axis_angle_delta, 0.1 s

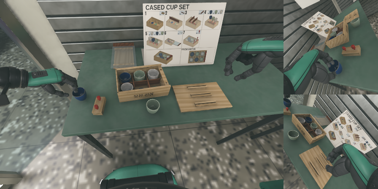R 381 -331 1003, 0 0 -100, 91 42 0, 13, tips 15 33 124, 24 61 125, 6 61 126, -10 40 66, -21 39 59. L 466 249 871, 11 -19 -98, -50 84 -22, 21, tips 15 -29 124, 24 -65 125, 6 -65 125, -10 -41 66, -21 -39 59. Base. Camera 146 -9 1257, 58 -7 -81, -10 -99 2

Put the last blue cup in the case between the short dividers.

right position: 0.0 0.0 0.0; rotation: -0.27 0.50 0.82 0.1; thumb: 0.0 0.0 0.0; middle: 0.0 0.0 0.0; ring: 0.0 0.0 0.0; little: 0.0 -0.1 -0.1
left position: 0.1 -0.1 -1.8; rotation: -0.09 0.01 -1.00 0.4; gripper: 1.4; thumb: 0.0 -0.4 0.0; index: 0.0 0.3 0.0; middle: 0.0 0.4 0.0; ring: 0.0 0.0 0.0; little: 0.0 0.0 0.0
base: 0.0 0.0 0.0
